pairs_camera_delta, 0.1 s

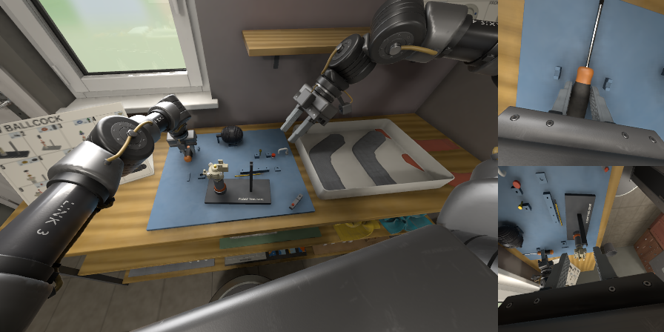R 115 -95 477, -54 66 53, 28 73 -63, 42. L -282 -69 781, -3 48 88, 99 -10 9, 32. Base. Head -16 50. Camera 1398, 0 -65 -76

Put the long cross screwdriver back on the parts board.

R: position x=+0 y=+0 z=+0 | L: position x=+0 y=+0 z=+0 rotation rx=+0.1 ry=+0.0 rz=+0.0 grip=+14 | base forward=+0 left=+0 turn_left=+0.0
